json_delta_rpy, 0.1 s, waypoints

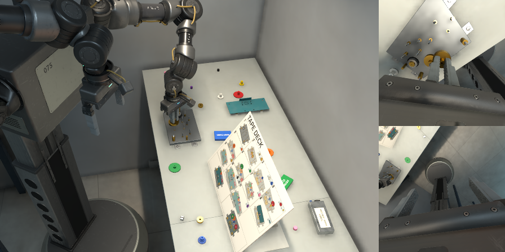R 364 -130 554, 0 0 -100, 0 -100 0, 110. L 317 351 84, 0 0 -100, -35 -94 0, 11. Base. Camera 825 -687 1231, -27 64 -72, 92 40 1

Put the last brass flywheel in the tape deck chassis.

{"right": {"position": {"x": 0.2, "y": -1.0, "z": -0.6}}, "left": {"position": {"x": -0.5, "y": 0.7, "z": -6.8}, "rotation": {"roll": -0.3, "pitch": 0.1, "yaw": -0.7}, "grip": 0.00}, "base": {"forward": 0.0, "left": 0.0, "turn_left": -0.1}}
